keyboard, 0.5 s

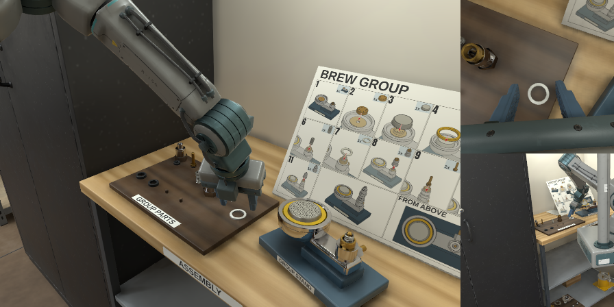R 16 423 623, 13 89 43, 96 0 -29, 50. Camera 468, 0 45 89, 100 0 0

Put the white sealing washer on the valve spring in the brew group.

> f16
